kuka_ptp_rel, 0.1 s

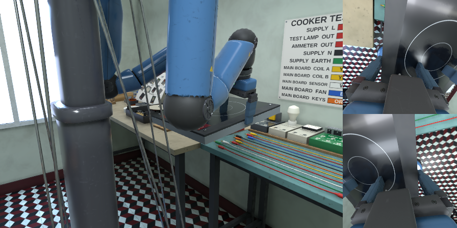R joints -20 -14 135 7 -112 22, 328 -100 224, 11 16 -98, 2 -99 -15, 94. L joints -20 -14 135 7 -112 23, 328 99 224, 11 -16 -98, -1 -99 16, 94. Torso joints 788. Base. Camera -256 -600 412, 54 81 -24, 83 -56 -2

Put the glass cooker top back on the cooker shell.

R: PTP_REL {A1 -0.34, A2 0.09, A3 -0.04, A4 -0.14, A5 -0.05, A6 0.28}
R: GRIP(93.7)
L: PTP_REL {A1 0.32, A2 -0.12, A3 0.07, A4 0.13, A5 0.05, A6 -0.27}
SET_base({forward -0.1, left 2.1, turn_left 0.01})
